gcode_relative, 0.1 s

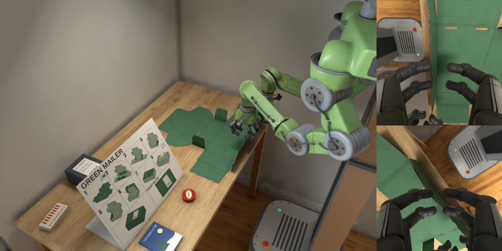R 334 -100 96, 4 0 -100, -82 57 -3, 14, tips 19 -17 129, 18 14 129, -18 13 129, -18 -13 130. L 373 37 96, 1 -3 -100, 100 -2 1, 24, tips 18 20 131, 18 -20 131, -18 -20 130, -18 20 131. Base. Camera 46 1112 1042, 39 -67 -63, -87 -49 -1

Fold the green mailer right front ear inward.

T1 G91 G1 X-4.1 Y-10.3 Z-3.3 A-0.1 B-0.4 C-6.4 S12.1
T1 M100 (ring) 0.0 -1.0 0.0
T2 G91 G1 X-1.8 Y0.9 Z0.0 A0.0 B0.0 C0.0 S23.9
